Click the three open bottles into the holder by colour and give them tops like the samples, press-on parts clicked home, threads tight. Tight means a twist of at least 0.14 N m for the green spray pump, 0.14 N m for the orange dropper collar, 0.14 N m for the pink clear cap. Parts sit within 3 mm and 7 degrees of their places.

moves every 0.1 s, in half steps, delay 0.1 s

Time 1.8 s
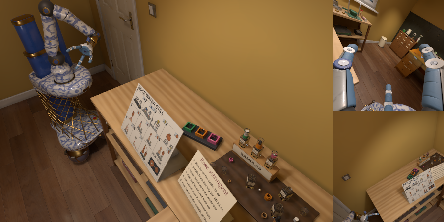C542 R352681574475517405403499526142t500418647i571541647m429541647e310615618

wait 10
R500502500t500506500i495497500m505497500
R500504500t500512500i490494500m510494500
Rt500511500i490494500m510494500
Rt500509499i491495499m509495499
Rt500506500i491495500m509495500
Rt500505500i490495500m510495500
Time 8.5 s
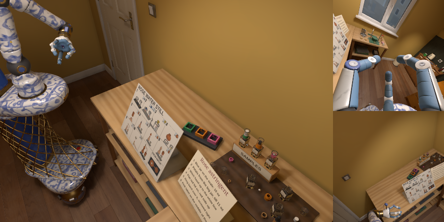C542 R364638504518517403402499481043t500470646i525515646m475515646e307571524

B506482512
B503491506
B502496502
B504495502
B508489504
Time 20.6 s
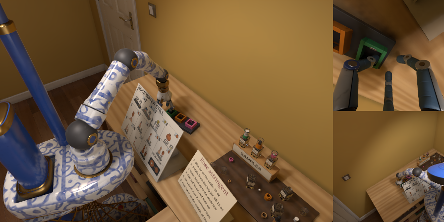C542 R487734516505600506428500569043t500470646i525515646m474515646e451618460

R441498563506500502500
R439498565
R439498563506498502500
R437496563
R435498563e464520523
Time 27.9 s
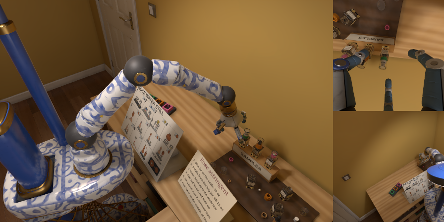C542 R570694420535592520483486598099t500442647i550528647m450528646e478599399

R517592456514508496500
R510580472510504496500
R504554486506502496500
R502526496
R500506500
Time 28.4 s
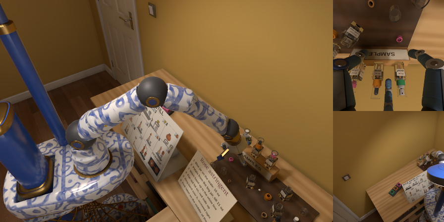C542 R573713411538589526487477597099t500442647i550528647m450528646e485608390

R500498502500500500500
hold
hold
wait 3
R512512508
R526524518
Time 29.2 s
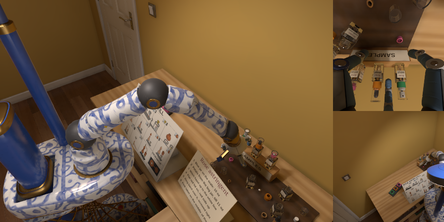C542 R574714411538589526487477597099t500442647i550528647m450528646e486609391

R534530523
R534528523
R532528525
R532530523500502500500
R528528520
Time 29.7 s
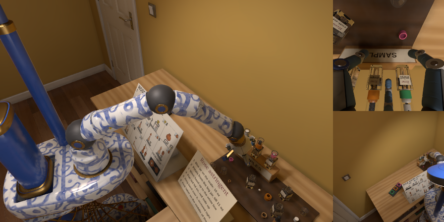C542 R582721418538589526487477597099t500442647i550528647m450528646e492621396

R522528516
R514526510
R506526504
R502524500
R502522500
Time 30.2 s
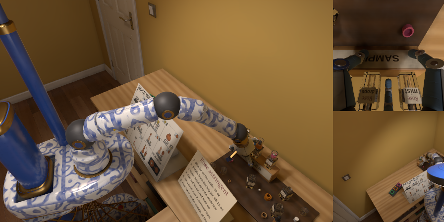C542 R586729420538589526488477597099t500442647i550528647m450528646e495628397

R500514500
hold
hold
hold
Rt500503500i498499500m503499500
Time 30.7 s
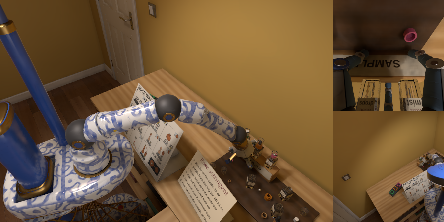C542 R586731420538589526488477597098t500443647i550528647m450528646e495630397

Rt500506500i496498500m505498500
Rt500505500
Ri496498500m505497500
R500500500i496498500m504497500
Rt500501500i496498500m504497500
Rt500504500i496498500m504497500
Rt500505500i496497500m501500500
Rt500505500i496497500m500501500
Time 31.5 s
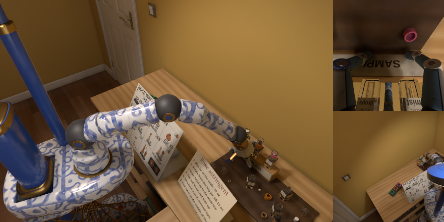C542 R587731420538589526488477597083t500450647i542525647m457525647e495630397

Rt500505500i496497500
Rt500505500i496498500
Rt500505500i495498500
Rt500505500i495498500
Rt500505500
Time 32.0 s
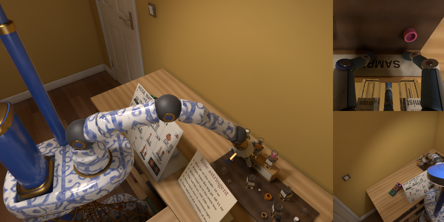C542 R586731420538589526488477597075t500457647i538521647m456526647e495630397

Rt500505500i495498500
Rt500505500i495498500m500499500
Rt500505500i495498500
Rt500506500i495498500m500499500
Ri494498500
Rt500506499
Rt500507499i494498499
Ri493498499m500499500
hold
Rt500506499m500499500
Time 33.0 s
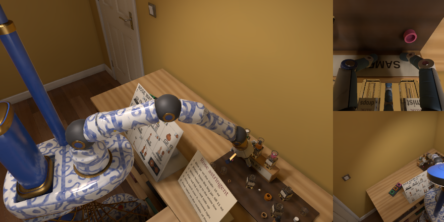C542 R586731420538589525488477597068t500464647i533517647m454527647e495630397

Rt500506499i493498499
Rm500499500
Rt500506499m501500500
Rm501500500
Rt500506500i493499500m501500500
Rt500502500
Ri493499499m500499500
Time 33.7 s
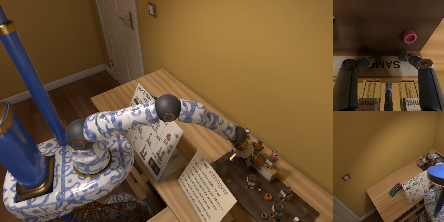C542 R586731420537589525488477597067t500465648i532515648m454527647e495629397

Ri492498499
Rt500502499
R504500504
Ri491499499
hold
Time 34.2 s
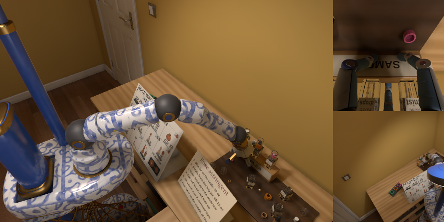C542 R586731420537589526488477597067t500464647i531514648m453526647e495629397

Rt500502499i491499499
Ri490499499
hold
Rt500501500m500501500
Ri489499498
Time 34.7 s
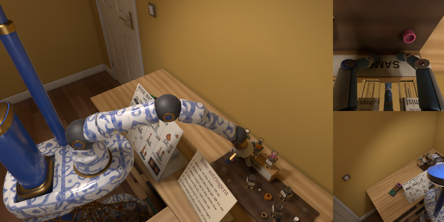C542 R586731420537589526488477597066t500464647i530513648m453526647e495630397

hold
Ri489499498
hold
hold
Ri489499498
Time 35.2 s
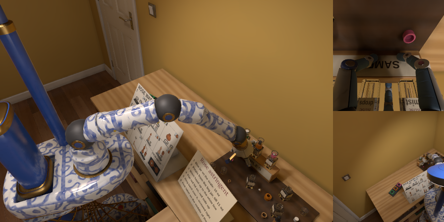C542 R586731420537589526488477597066t500464647i530512648m453527647e495630397

Rt500508498i485497495m509495499
Rt500522492i468487484m528484494
Rt500534484i455479469m544474483
Rt500536482i455481466m548472479
Rt500531484i466491476
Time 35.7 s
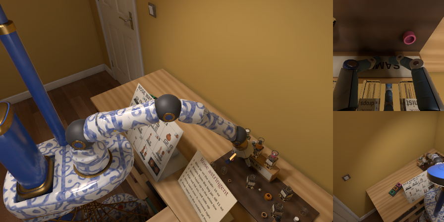C542 R586731420537590525489478597043t500475643i506491633m454529646e495630398

Rt500526486i481501490
Rt500523487i488505498m549468478
hold
hold
hold
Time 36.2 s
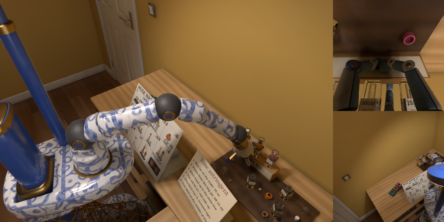C542 R586731420537590523491478597043t500478643i500488629m454530647e495630399

hold
hold
Rt500504497i507503509m530478493
Rt500476501i519509513m498496500
Rt500476501i517508512
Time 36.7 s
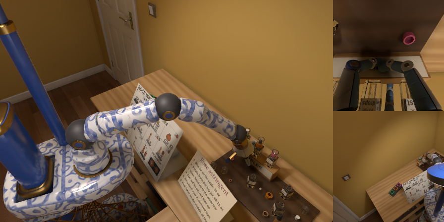C542 R586731421537590524490478597047t500474643i501486631m454529647e495630399

Rt500473502i516515514
Rt500487501i516520511
Rt500500501i515515507
Rt500507500i513512503
Ri511506498m500498500
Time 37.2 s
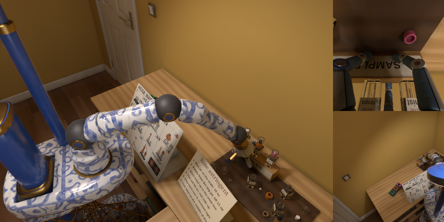C542 R587731420538589526488477597071t500453645i527508647m452528647e495630397

Rt500504500i513504498
Ri515505499m499498500
Ri515506499m499498500
Rm499498500
Ri505502500m499498500
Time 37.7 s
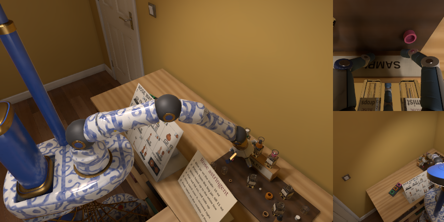C542 R586731420538589526488477597082t500457645i546515645m451526647e495630397

Ri502500500
Rm500498500
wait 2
Rt500480502m520493500
Rm517495502
Rt500481501m518497502
Rm519498501
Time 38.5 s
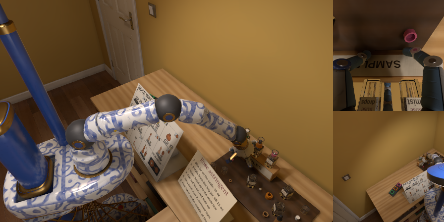C542 R587731421538589526488477597090t500440647i548515645m457523648e495630397

Rm522496499
Rm524493496
Rm522491495
Rm520491495
hold
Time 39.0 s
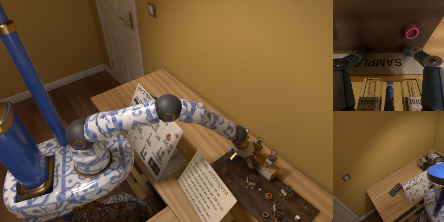C542 R587731421538589526488477597088t500435647i548515645m467524649e495630398

hold
hold
R492502502
R490502506
R488502510
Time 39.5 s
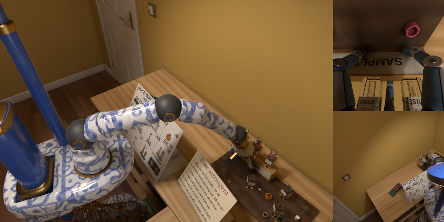C542 R587731421538589526488477597087t500435647i548515645m469522649e495629398

R488502510500500500500
R488500510
R490500510500500500500i499501500
Ri498504500
Ri496507500
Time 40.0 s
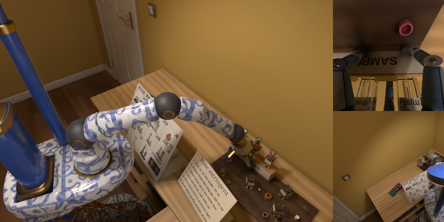C542 R585731424538589525489477597084t500435647i549512644m472520649e495628399

Ri495510500
R496500504i493513501
R496500504i491514501
hold
hold
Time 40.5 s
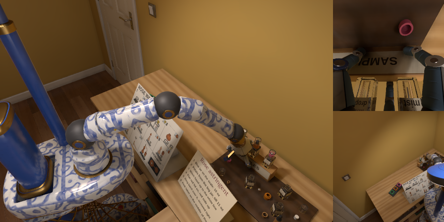C542 R585731423538589525488478597085t500435647i550515644m472521649e494628399

Ri497500501
Ri495499502
Ri494498502
Ri491499502
Ri489501501
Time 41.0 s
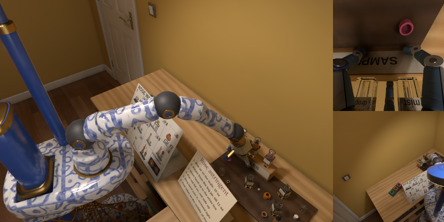C542 R585731424538589525488477597085t500435647i550513645m473520649e494628399

R498502506i487504500
R496502512500502498500i485506498
R494500516500504498500i484508497
R494500516i485512497
R496498512i487516498
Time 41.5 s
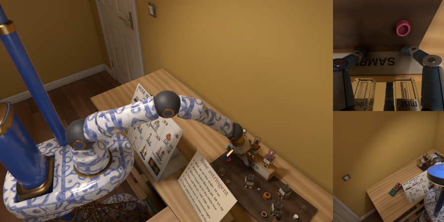C542 R584731425538589525489478597082t500435647i547510643m472520649e494627401

hold
hold
R500496506
hold
hold
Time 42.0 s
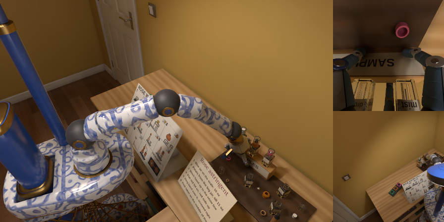C542 R583732426538589524489478597084t500435647i546515642m470521649e494627402

hold
hold
R502498500i501500501m507497498
R504498496i500499500m500499500
R508496492t500499500i501500500m499500500
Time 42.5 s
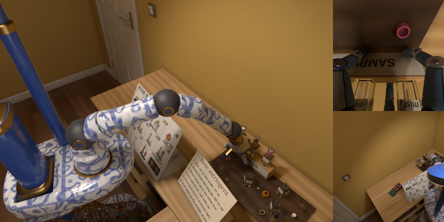C542 R583731427538589525489478597085t500435647i547516642m471522649e494627401

R510492492t500498500m498500500
R508482492t500497500i501502500m497501500
R506472494t500496500i501502500m497501500
R500460492t500494499i506508502m490504498
R492454490t500492500i513512504m483507498
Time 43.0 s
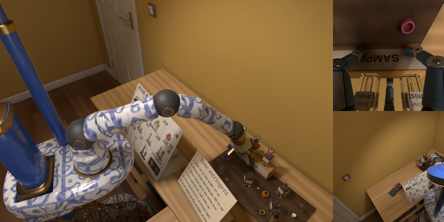C542 R585727425539589525490477597092t500431647i549517642m467523649e493625400

R478456482t500489500i513517504m476511498
R464462473t500490500i512515502m473513498
R449464463i511512501m476512499e470438477
R443462457i508507500m484508499
R447462455500502502500t500501500
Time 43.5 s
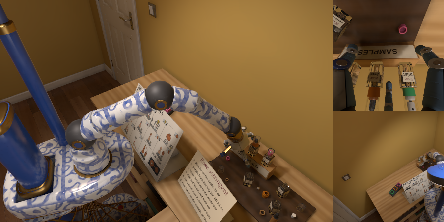C542 R577717418539589525490477597142t500417646i569539647m433539647e486610395

R457466453502506504500t500501500
R483476452504522510500
R509488452508538516500
R525496454510548520500m500499500
R531500453510550520500
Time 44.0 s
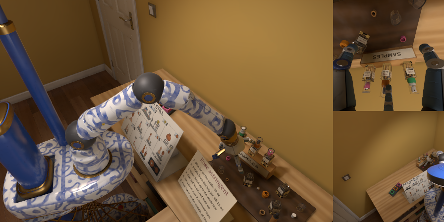C542 R572710406537590521511473596142t500418646i571541646m429542647e483605393

R533504457508550520500
R537508463508548518500
R548514471506540516500
R558520477504530512500
R556524489504522508500
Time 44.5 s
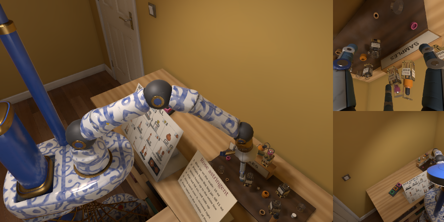C542 R582712396529595515552472581142t500418646i571541646m429541647e492621396

R546522497504518504500
R528510500
hold
hold
hold
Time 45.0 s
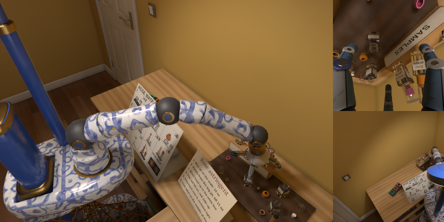C542 R590716395527595514561472574142t500418646i571541646m429541647e496631395

R500500500t500487494
hold
hold
hold
hold
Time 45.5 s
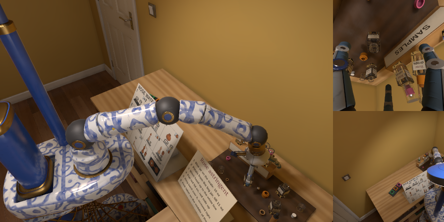C542 R590716395527595514561472574142t500405640i571541646m429541647e496631395

hold
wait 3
R498478498t500519506i494497500m505497500
R496456496t500524506i489494500m510495500
R494442496t500521505i489494500m510495500
R494442498t500512501i490494500m509495500
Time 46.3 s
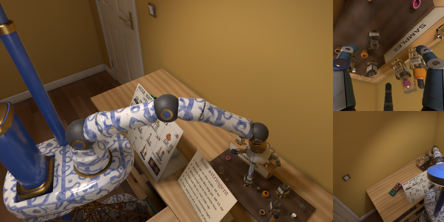C542 R589709394528595514560472574128t500427646i561535647m438536647e494626395

R498442502496496500500t500507501i490494500m509494500
R502442506492488496500t500505500i490494500m509494500
R504444514488480492500t500504500i490494500m509495500
R508446520484472488500t500506500i490494500m510495500
R514456526482470488500t500508500i489494500m510495500
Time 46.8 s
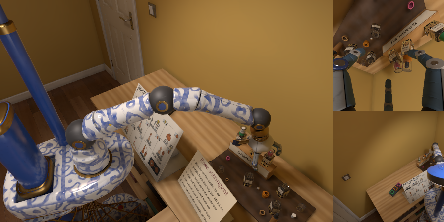C542 R590694397531595510548475584101t500436647i547527647m451528647e491619398

R519466532480470488500t500509500i489494500m510494500
R523482536482470488500t500510500i489494500m510494500
R525492536484474488500t500509500i489494500m510494500
R525502536486476490500t500509500i495497500m510494500
R523504532488480492500t500509500i495497500m505497500
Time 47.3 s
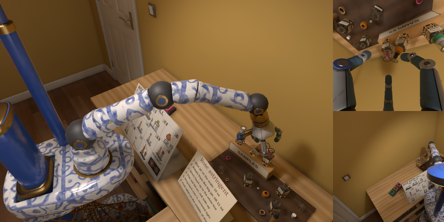C542 R596690405538592504524486596068t500450647i532518647m465520647e491620403

R514504520492488494500t500511500i497498500m505497500
Rt500512500m504498500
Rt500502499i497498499m504498499
Rt500505498i491495497m510494497
Rt500504500i499500500m501500500
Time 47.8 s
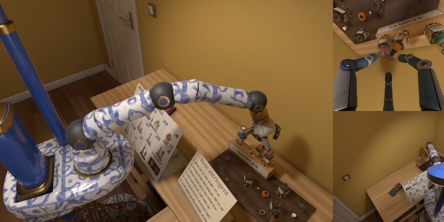C542 R598690408541591503518489598052t500461646i527515646m473516646e491622404

Rt500507499i496498499m505497499
Rt500500501i504503502m496502501
Rt500501500i501501500m499500500
Ri504502501m496502501
Rt500501500
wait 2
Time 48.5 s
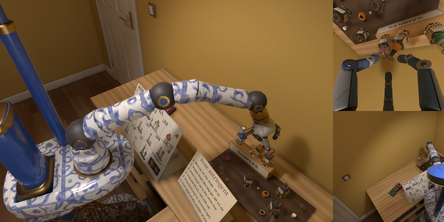C542 R598690408541591503518489598050t500467646i529516646m472516647e491622404

R500510506
R502522510
R502528510
R502526508
R500524506e502510512
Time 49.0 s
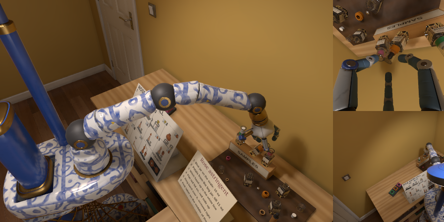C542 R598695409540591503518489598050t500467646i529517647m471516647e492624405

R498520506
R496520506
R498518504
R500512506
R500506510
